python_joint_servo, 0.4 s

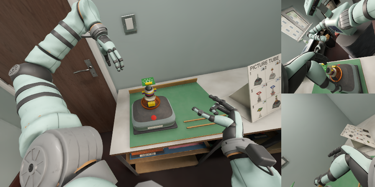R joints 111 43 -102 138 15 -98 -122, 437 78 1043, 26 96 4, 96 -26 0, 48, tips 13 -2 105, 13 81 106, 5 37 62. L joints 134 114 -95 93 -86 136 60, 357 419 1137, 0 0 -100, 3 100 0, 71, tips 13 2 104, 20 -80 106, 5 -81 105. Torso joints 169. Base. Head 44 32. Camera 175 64 1291, 48 59 -65, 67 -72 -15
right.servo_j([1.937, 0.751, -1.777, 2.405, 0.270, -1.710, -2.126])
right.gripper.move(0.048)
right.move_thumb(0.013, -0.002, 0.105)
right.move_index(0.013, 0.081, 0.106)
right.move_middle(0.005, 0.037, 0.062)
left.servo_j([2.342, 1.984, -1.664, 1.618, -1.504, 2.367, 1.045])
left.gripper.move(0.071)
left.move_thumb(0.013, 0.002, 0.104)
left.move_index(0.020, -0.080, 0.106)
left.move_middle(0.005, -0.081, 0.105)
torso.move(0.169)
base.move(0.000, 0.000, 0.000)
head.move(0.761, 0.555)

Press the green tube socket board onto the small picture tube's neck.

right.servo_j([1.941, 0.761, -1.782, 2.406, 0.263, -1.699, -2.128])
left.servo_j([2.332, 2.025, -1.666, 1.643, -1.495, 2.326, 1.092])
left.gripper.move(0.070)
left.move_thumb(0.013, 0.002, 0.105)
left.move_index(0.020, -0.081, 0.106)
head.move(0.759, 0.554)
